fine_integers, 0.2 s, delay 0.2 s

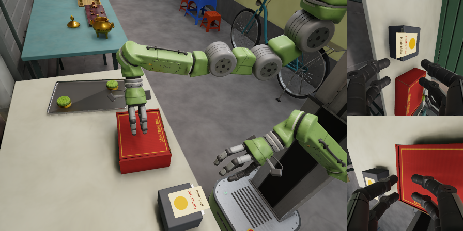R 671 -230 156, 9 53 -84, -13 -83 -54, 23, tips 18 -19 147, 18 19 147, -18 19 147, -18 -19 147. L 473 24 159, 77 -9 -63, 62 -8 78, 52, tips 19 34 146, 18 -34 147, -18 -35 147, -18 34 147. Base. Camera 809 258 722, -35 -63 -69, -91 41 9
67131,-22995,15584,-25630,2046,-595,2259,1824,-1949,14658,1842,1910,14686,-1842,1922,14684,-1842,-1928,14691,47292,2389,15930,17748,15702,7491,5242,1851,3434,14627,1842,-3408,14690,-1842,-3473,14661,-1842,3423,14655,0,0,0

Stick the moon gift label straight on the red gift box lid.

67173,-23050,15547,-25621,2048,-586,2271,1824,-1979,14662,1842,1913,14647,-1842,1913,14689,-1842,-2005,14702,47636,2531,15281,17525,15489,7726,4801,1851,3134,14627,1842,-3008,14690,-1842,-3073,14661,-1842,3023,14655,19,-6,0
